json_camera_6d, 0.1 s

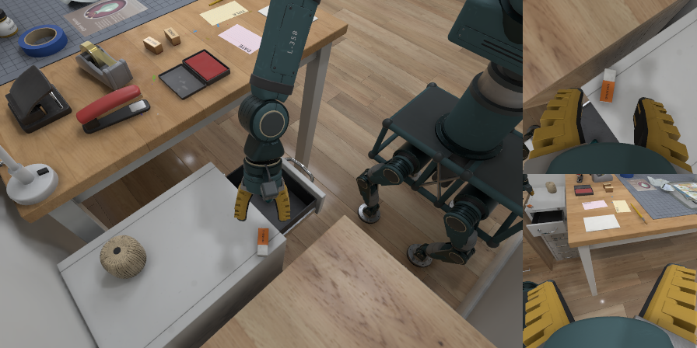R 397 -738 875, -79 58 18, -51 -80 32, 87. L 2 77 613, 0 88 48, -100 -2 3, 56. Camera 1260, -1 -55 -83
{"right": {"position": [0.397, -0.738, 0.875], "rotation": [-0.335, -0.164, -0.928, -0.507, -0.799, 0.324], "gripper": 0.087}, "left": {"position": [0.002, 0.077, 0.613], "rotation": [-0.036, 0.475, -0.879, -0.999, -0.021, 0.029], "gripper": 0.056}}

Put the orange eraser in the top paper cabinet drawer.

{"right": {"position": [0.397, -0.738, 0.875], "rotation": [-0.335, -0.164, -0.928, -0.507, -0.799, 0.324], "gripper": 0.087}, "left": {"position": [0.003, 0.102, 0.627], "rotation": [-0.043, 0.475, -0.879, -0.999, -0.028, 0.034], "gripper": 0.055}}
